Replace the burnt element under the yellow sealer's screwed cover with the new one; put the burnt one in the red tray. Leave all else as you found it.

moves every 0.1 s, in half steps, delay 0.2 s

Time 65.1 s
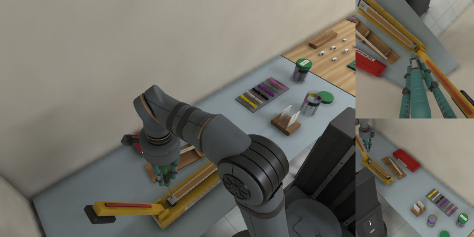C548 R485672347500600500543500410031e528593306

R504498502500530500500
hold
hold
hold
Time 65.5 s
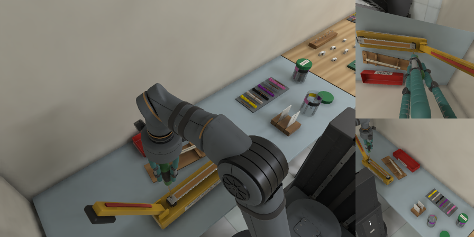C548 R486672348500600500498500400031e528594307

R499508497500496500500
R500516496500486500500
R496512494500448500500
R495504493500408500500
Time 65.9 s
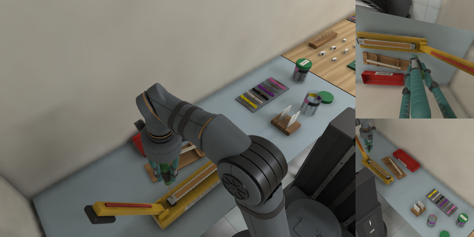C548 R486672348500600500498500400031e528594307

R494504490500388500500
R497504489500384500500
R499504488500384500500
R501504489498384499500
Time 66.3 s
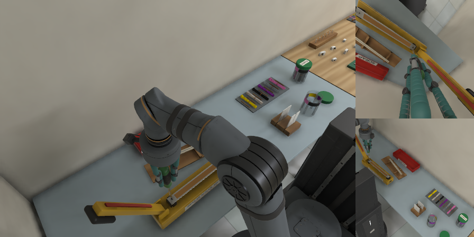C548 R486673346501600500553500415031e528594306

R504504488498384499500
R507504490498382499500
R509504491498384499500
R510504494498386499500
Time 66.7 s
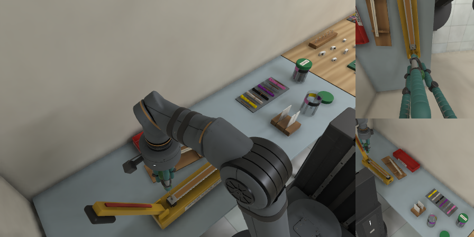C548 R486673344501600501597500475031e529592304

R511504497498386499500
R510504498496384498500
R511504501499382497500
R510504503499384497500
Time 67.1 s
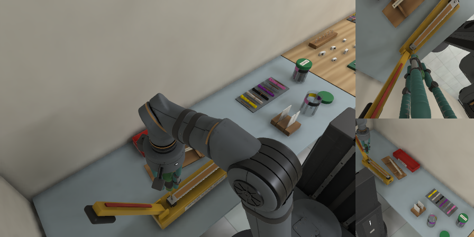C548 R488673343500600501575500566031e532590303

R509504505499384497500
R508504506499384497500
R506504510499384497500
R504504509499384497500e494504508
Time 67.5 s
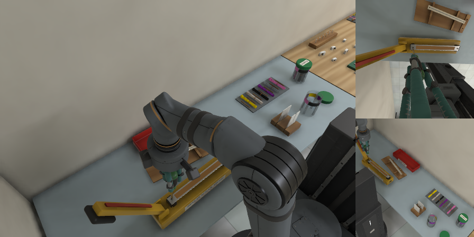C548 R490673344500600501498499600031e533589303

R502504510499384497500e492504507
R500504509501384498500
R497504510501384498500
R495502509499394497500
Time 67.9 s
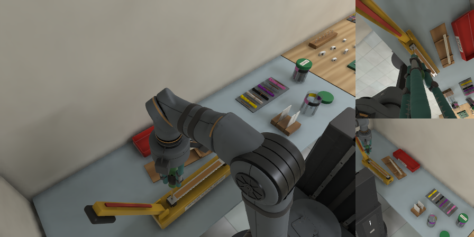C548 R491673346500600500423500563031e533590305

R498496504499448497500
R503490499500512500500
R506490492502568501500
R505496489500602500500
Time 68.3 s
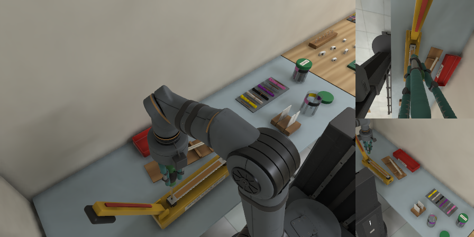C548 R490673348500600500400500502031e532589307

R501500489500614500500
R498500490500616500500
R498500490500618500500
R497500489500620500500
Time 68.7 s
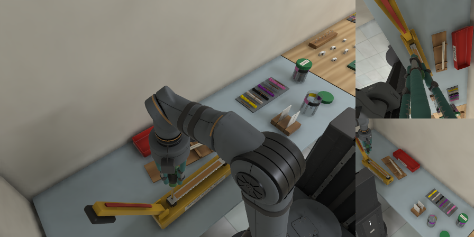C548 R491672346500600500422500563031e533589305

R494500490499618502500
R491500491499620502500
R489498495500618500500
R488498496500618500500
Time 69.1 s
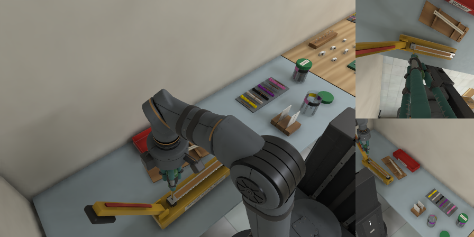C548 R490672344500600500500500600031e533590303

R488500501502618501500
R489500503502618501500
R488500505501618503500
R490500506499618502500
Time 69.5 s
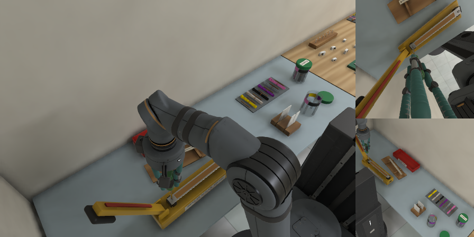C548 R488672343501600500578499562031e531591303

R494500508499620502500
R495500511502618501500
R496498512502620501500
R499498511500618500500
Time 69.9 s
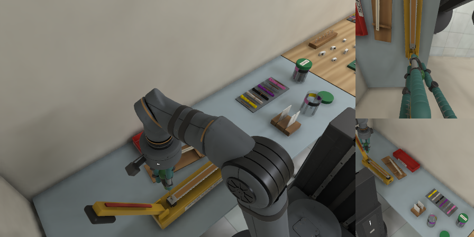C548 R486672344500600500598500478031e529592305

R503500511500618500500
R505500512500614500500
R504500509502588501500
R503500504500558500500e501510498
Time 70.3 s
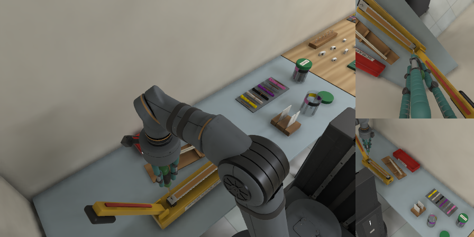C548 R486672347500600500544500410031e528593306

R502500501500528500500
hold
hold
R500500500500500500500
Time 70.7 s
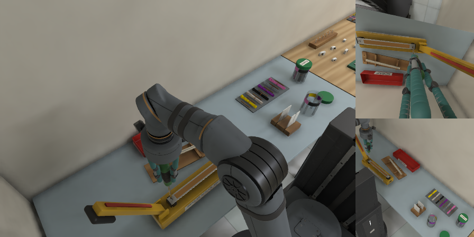C548 R486672348500600500498500400031e528594306

hold
hold
R500506500500498500500
R498512499498488499500
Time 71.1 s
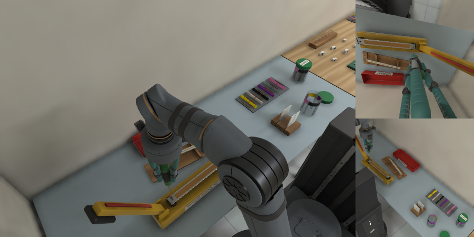C548 R486672348500600500498500400031e528594306

R496510495500448500500
R495504493500406500500
R494504490500386500500
R497504489500384500500
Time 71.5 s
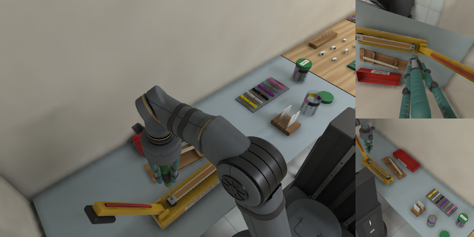C548 R486673347501600500514500401031e528594306

R499502488499386502500
R501502489497384501500
R503502490498384499500
R505502489498386499500
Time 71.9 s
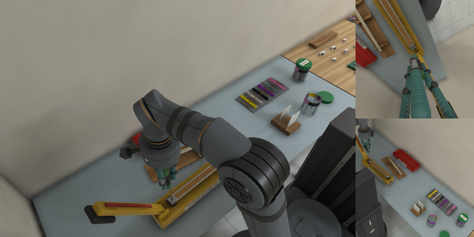C548 R486673345500600501584500445031e528593305

R509502491497384501500
R510502494498384499500
R509502496498384499500
R510502498498386499500
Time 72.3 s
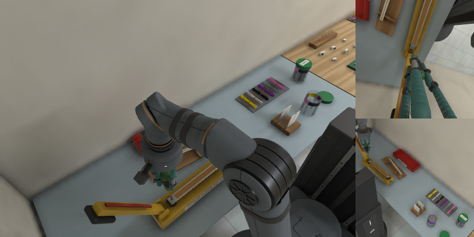C548 R487673343500600501596500529031e530592303

R511502501498386499500
R510502503498384499500
R509502505499384497500
R508502506499386497500
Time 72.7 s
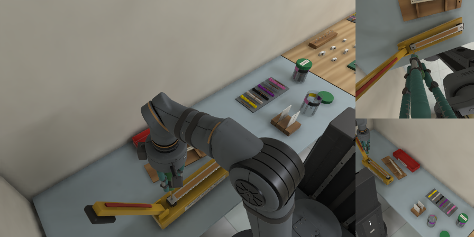C548 R489673343499600501540499592031e532590303

R506502510499384497500
R503502511499384497500
R502502510499386497500
R499502511501386498500
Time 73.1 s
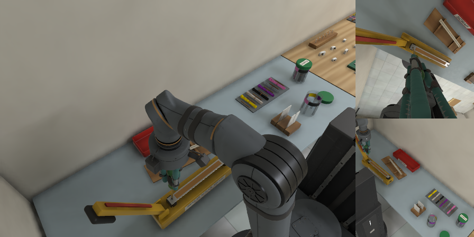C548 R491673345499600501455499589031e533589304

R497502510501386498500e491504509
R495502509501396498500e489504508
R498496504501450498500
R503488499500512500500
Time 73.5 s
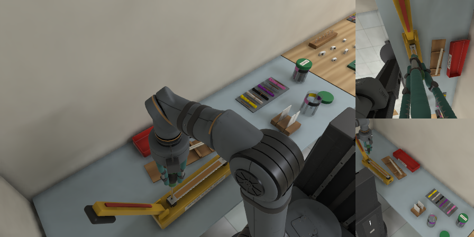C548 R491673347500600500403500525031e532589306

R505488496500568500500
R505494491500602500500
R504500488500616500500
R501500489500618500500
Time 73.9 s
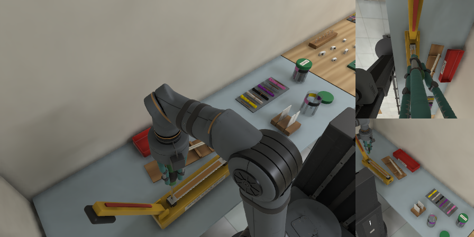C548 R491671347500600500403500524031e532589306

R497500487500618500500
R495500488500618500500
R493500492500620500500
R490500493500618500500
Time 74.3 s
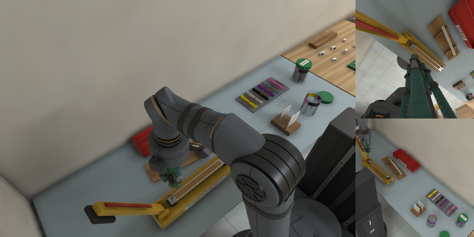C548 R491671345500600500457500590031e533590304

R489500495499618502500
R488498496501618503500
R488500501502620501500
R489500503500618500500
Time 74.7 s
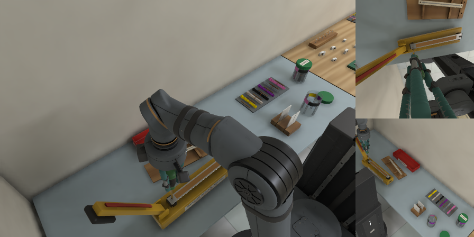C548 R489671343500600500543500590031e532590303

R488500505499618502500
R490500506501618503500
R494498508502620501500
R495498511500620500500
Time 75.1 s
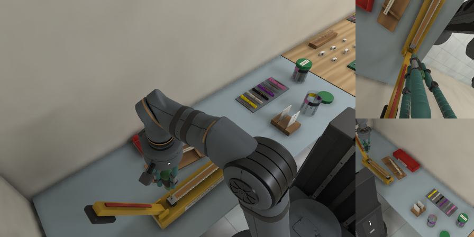C548 R487671343500600500597500523031e530591304

R496500512500618500500
R500500513500618500500
R503500511502618501500e495512504
R503500511502614501500
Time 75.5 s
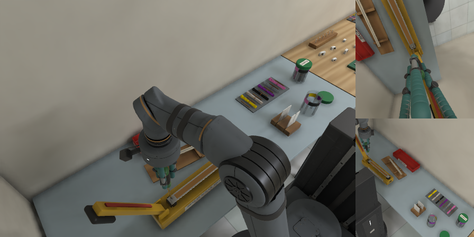C548 R485671346500600500579500438031e528593306

R505500507500588500500
R504500506500556500500
R503500504500528500500
R501498498500510500500
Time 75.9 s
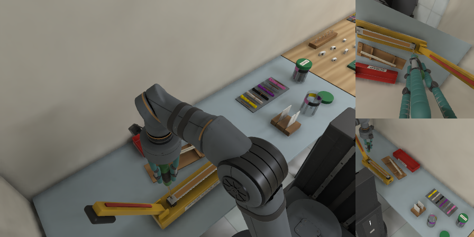C548 R486671348500600500511500401031e528594306

hold
hold
R498508499500496500500
R496516498500486500500
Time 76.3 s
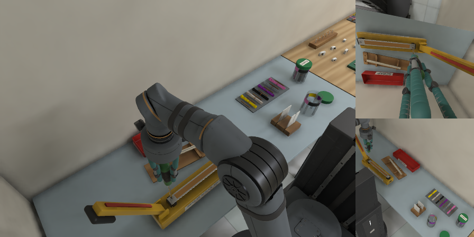C548 R486671348500600500497500400031e528594307

R496512494500448500500
R493504492500408500500
R495504488500388500500
R497504489499384502500
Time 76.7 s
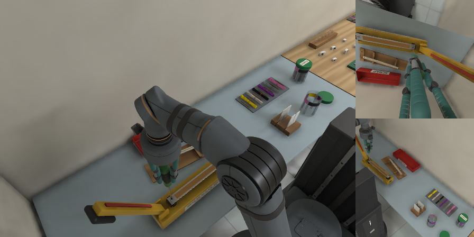C548 R486673347501600500515500401031e528595306

R499504488497382501500
R501504489497384501500
R504504488498384499500
R505504489497384501500
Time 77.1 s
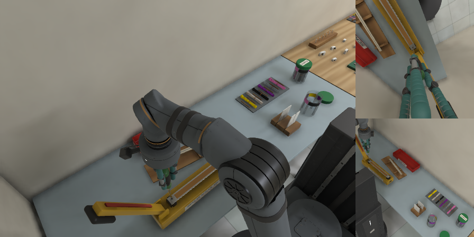C548 R485673345501600501584500446031e528593305

R509504491497384501500
R510504494498384499500
R511504497498384499500
R512504499498384499500
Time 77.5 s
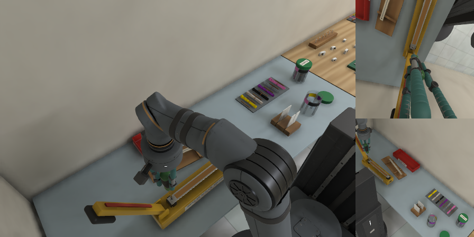C548 R487673343500600501596500529031e530592303

R511504501498384499500
R510504503499384497500
R508504506499384497500
R507504508499384497500
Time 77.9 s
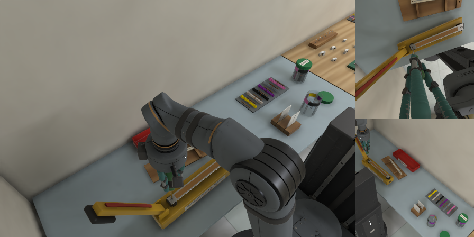C548 R490673343499600501540499592031e532590303

R504504509499384497500
R503504511499384497500e495504506
R501504512499382497500
R500504509501384498500
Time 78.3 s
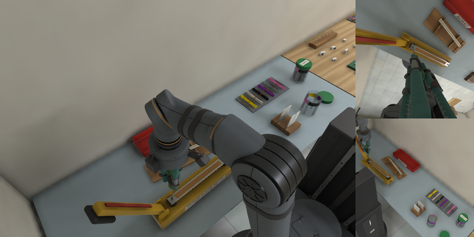C548 R491673345500600500456500590031e533589304

R495504509501384498500
R495502509501392498500
R497498505500432500500
R499492502500476500500
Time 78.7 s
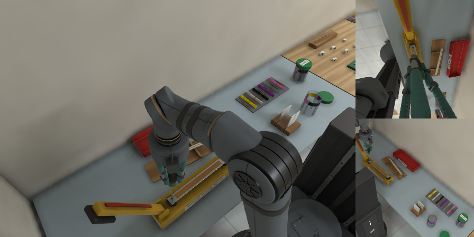C548 R491673347500600500403500525031e532590306

R500490500
hold
hold
hold
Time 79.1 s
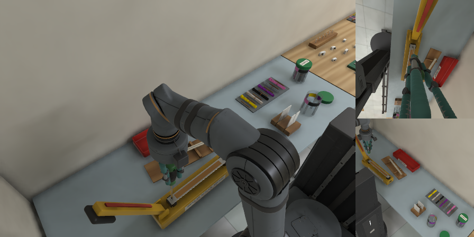C548 R490672348500600500400500494031e531590307

hold
R501498498500516500500
R504496497500538500500
R505498494500572500500
R505498491500602500500
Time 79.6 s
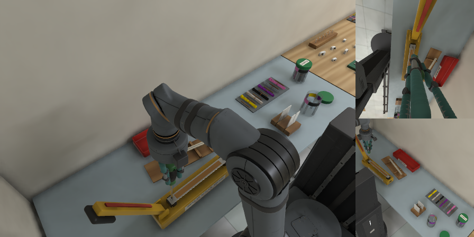C548 R490671348500600500400500499031e531590307

R502500487500616500500
R502500487500618500500
R499500488500618500500
R497500489500618500500
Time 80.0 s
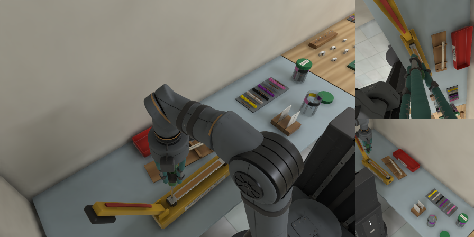C548 R491671346500600500422500563031e532590305

R494500490500618500500
R491500491500618500500
R489498495502618501500
R488500496502620501500
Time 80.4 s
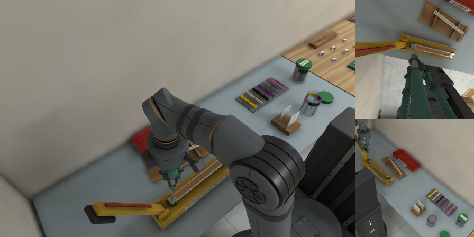C548 R490671343501600500500500600031e532590303

R487500498499618502500
R487500500499618502500
R488500505502620501500
R489500508502618501500
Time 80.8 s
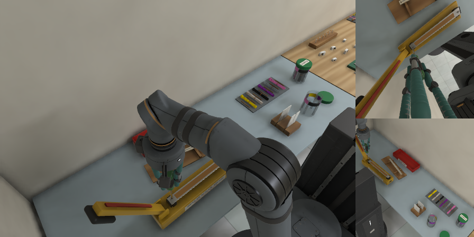C548 R488671343501600500578500563031e531591303

R491498509501618503500
R495498511499618502500
R498498513500618500500e492514507
R499500511500618500500
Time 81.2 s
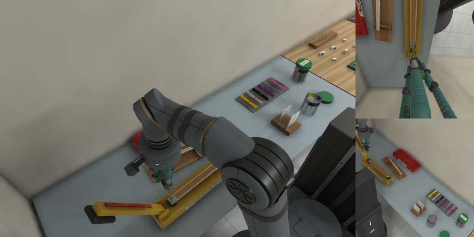C548 R486671344500600500598500479031e529592304

R502500510502618501500
R503500511502614501500
R504500509500588500500
R504500506500558500500
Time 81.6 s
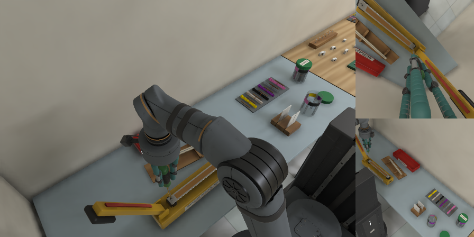C548 R485671346500600500544500410031e528594306

R503500504501528498500
hold
R500500500500502500500
hold
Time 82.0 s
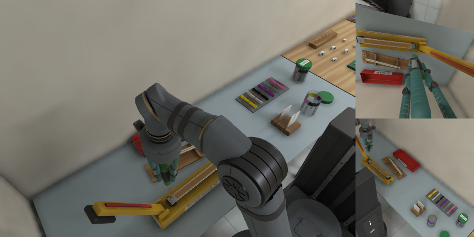C548 R486671348500600500499500400031e528595306

hold
R498506499500496500500
R497512496500486500500
R496510494500448500500
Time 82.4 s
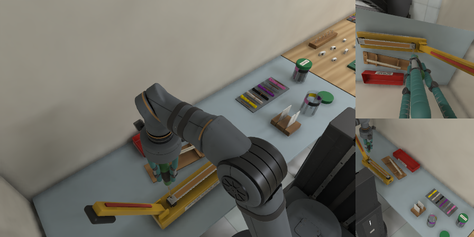C548 R486671348500600500498500400031e528595306

R493504492500406500500
R494502490499388502500
R497502489497386501500
R499502488497386501500
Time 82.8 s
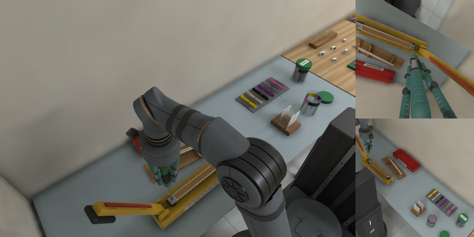C548 R485673347501600501535500406031e527595306

R499502488499386502500
R504502488497386501500
R505502489497384501500
R506502492497386501500
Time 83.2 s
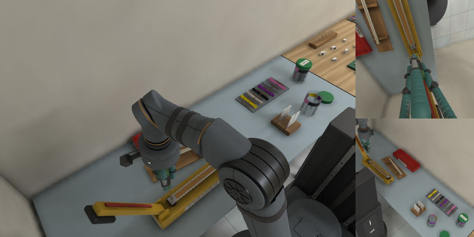C548 R485673344501600501594499466031e528593305

R508502493497384501500
R509502496497386501500
R510502498498386499500
R511502501498386499500
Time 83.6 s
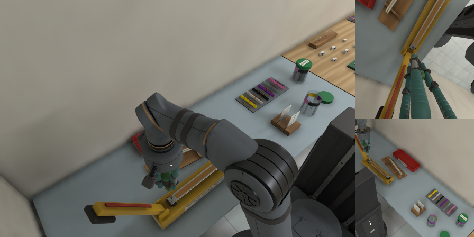C548 R487673343500600501587499550031e531591303

R510502503498384499500
R508502506498386499500
R505502507498386499500
R504502509498384499500
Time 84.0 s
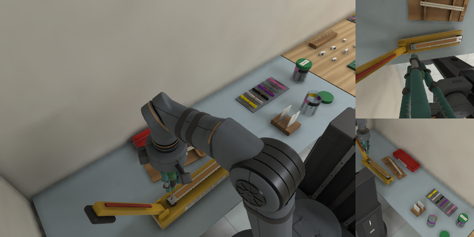C548 R490673343500600501518499598031e532590303

R502500510498384499500e495506506
R499500511500386500500e495504506
R498500508501384498500
R495500511500386500500
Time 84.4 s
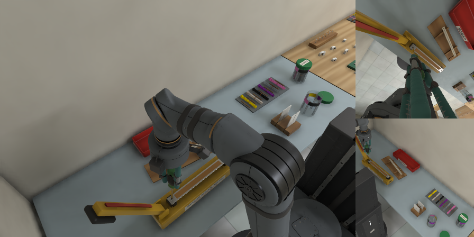C548 R491673346500600500437500578031e532590304

R495500511498394499500
R497500505500432500500
hold
R500500500
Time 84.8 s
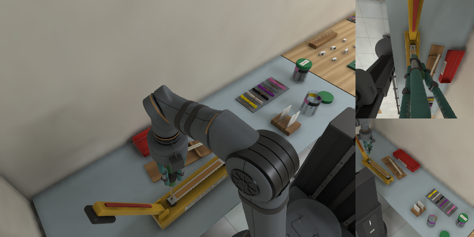C548 R490673348501600500400501505031e531590307

hold
R499500502500500500500
hold
R500498500
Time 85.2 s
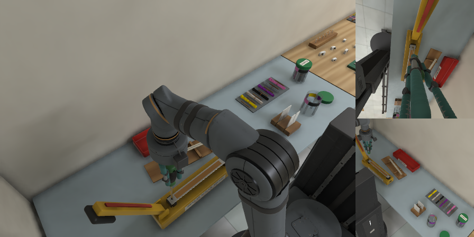C548 R490673348500600500400500494031e531590307

R500492500
R501488498500508500500
R501490498500524500500
R505494496500554500500
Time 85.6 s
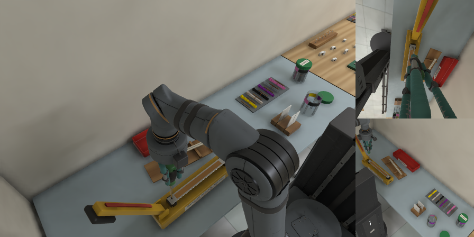C548 R490672348500600500400500495031e531590307

R506498492500590500500
R505500489500612500500
R502500487500616500500
R499500488500618500500
